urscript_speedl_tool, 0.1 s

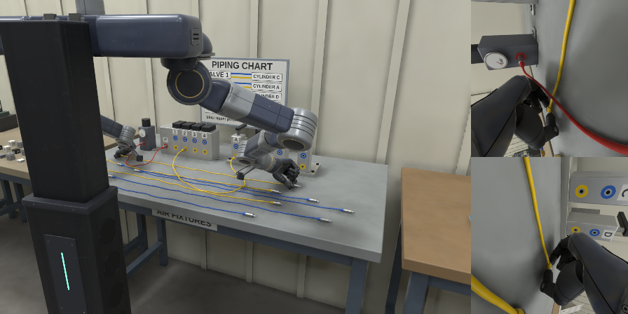R 222 513 1144, 70 65 -30, 39 0 92, 2, tips 17 34 107, 18 58 109, 7 43 74, -10 40 66, -21 39 59. L -528 513 1480, -71 64 30, -39 1 -92, 3, tips 17 -33 106, 18 -59 108, 7 -43 74, -10 -40 66, -21 -39 60. Base. Camera 1366, 0 33 94, 100 0 0

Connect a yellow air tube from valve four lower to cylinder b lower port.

speedl(in_tool([0.000, 0.000, 0.000, 0.00, 0.00, 0.00]), a=5) # right
rq_move(255) # right
set_thumb([0.002, 0.037, -0.015]) # right
set_index([0.007, -0.029, -0.014]) # right
set_middle([0.000, 0.000, -0.016]) # right
set_ring([0.000, 0.000, -0.015]) # right
set_little([0.004, 0.000, -0.015]) # right
speedl(in_tool([0.000, 0.000, 0.000, 0.00, 0.00, 0.00]), a=5) # left
rq_move(255) # left
set_thumb([0.006, -0.032, -0.015]) # left
set_index([0.005, 0.031, -0.020]) # left
set_middle([0.000, 0.000, -0.010]) # left
set_ring([0.000, 0.000, -0.010]) # left
set_little([0.005, 0.000, -0.011]) # left
set_base([0.000, 0.000, 0.00])
